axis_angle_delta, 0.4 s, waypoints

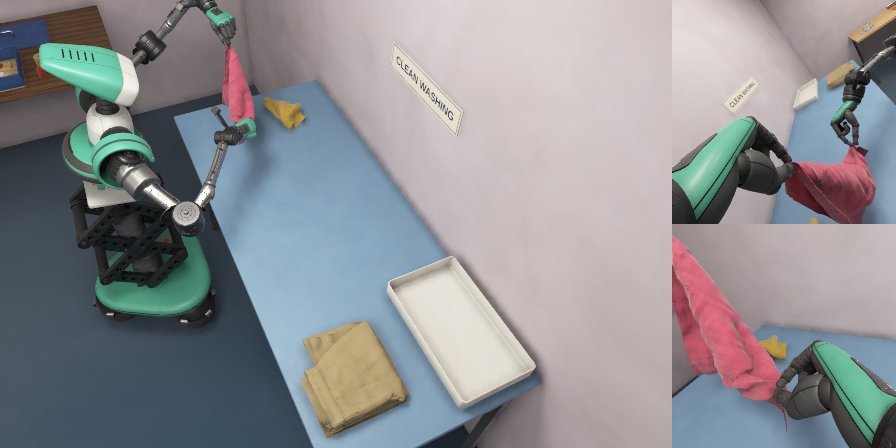R 502 -63 1012, -1 72 -69, 98 14 13, 0, tips 15 39 123, 17 54 124, 7 45 63, -10 43 56, -22 42 51. L 542 140 1242, 13 -35 -93, -33 87 -38, 0, tips 14 -41 123, 17 -54 125, 7 -45 63, -10 -43 56, -22 -41 51. Base. Camera 161 -1613 2320, 28 57 -77, 91 -42 2

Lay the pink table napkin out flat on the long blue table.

right position: 0.0 0.0 0.0; gripper: 0.5; thumb: 0.0 -0.8 0.1; index: -0.1 0.9 0.1; middle: 0.0 -0.1 0.7; ring: 0.0 -0.3 0.9; little: 0.0 -0.2 0.6
left position: 0.0 0.0 0.0; rotation: 0.77 0.64 0.02 0.7; thumb: 0.5 -3.0 -1.6; index: 0.6 3.0 -1.7; middle: 0.0 0.0 0.0; ring: 0.0 0.0 0.0; little: 0.1 0.1 0.1
base: 0.0 0.0 0.0
